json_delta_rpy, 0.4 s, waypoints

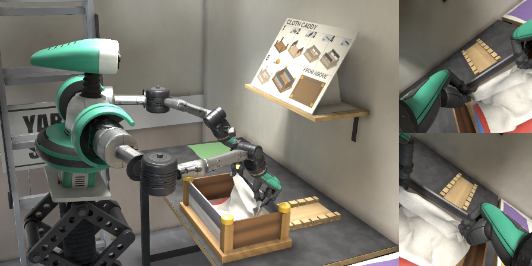R 515 -370 928, -14 12 -98, 99 2 -14, 0, tips 18 41 122, 24 47 125, 6 44 123, -10 43 56, -22 42 51. L 512 -197 961, -13 -8 -99, -99 1 13, 0, tips 14 -39 125, 24 -49 125, 7 -52 127, -10 -43 56, -22 -42 51. Base. Camera -215 -1569 1660, 37 87 -34, 92 -38 2

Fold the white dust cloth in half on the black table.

{"right": {"position": {"x": 0.7, "y": 0.5, "z": -1.4}, "rotation": {"roll": 0.1, "pitch": 0.6, "yaw": 0.0}, "thumb": {"thumb_x": 2.3, "thumb_y": 30.2, "thumb_z": -16.7}, "index": {"index_x": -7.3, "index_y": -18.8, "index_z": -10.1}, "middle": {"middle_x": -2.0, "middle_y": -14.3, "middle_z": -9.9}, "ring": {"ring_x": -0.1, "ring_y": -0.1, "ring_z": 0.1}, "little": {"little_x": 0.6, "little_y": -0.6, "little_z": 0.6}}, "left": {"position": {"x": 0.4, "y": -0.2, "z": -1.3}, "thumb": {"thumb_x": 6.9, "thumb_y": -43.6, "thumb_z": -25.3}, "index": {"index_x": -6.4, "index_y": 20.4, "index_z": -10.5}, "middle": {"middle_x": -3.5, "middle_y": 22.3, "middle_z": -14.4}, "ring": {"ring_x": -0.2, "ring_y": -0.2, "ring_z": -0.1}, "little": {"little_x": 0.5, "little_y": 0.0, "little_z": -0.2}}}
